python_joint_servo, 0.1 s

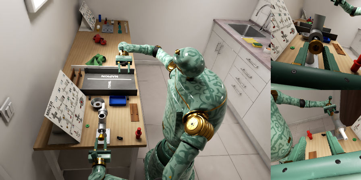R joints 64 75 -43 106 -56 87 -93, 425 -243 1122, -5 94 -34, 100 5 -1, 50. L joints 48 41 -46 72 -56 83 -121, 538 161 939, 5 -100 1, -100 -5 0, 34. Torso joints 287. Base. Camera 439 743 1811, -8 -76 -65, -100 3 8
right.servo_j([1.119, 1.316, -0.758, 1.854, -0.982, 1.520, -1.623])
right.gripper.move(0.050)
left.servo_j([0.843, 0.724, -0.795, 1.254, -0.977, 1.447, -2.116])
left.gripper.move(0.034)
torso.move(0.287)
base.move(0.000, 0.000, 0.000)

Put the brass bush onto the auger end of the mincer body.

left.servo_j([0.842, 0.719, -0.795, 1.262, -0.977, 1.434, -2.108])
left.gripper.move(0.024)
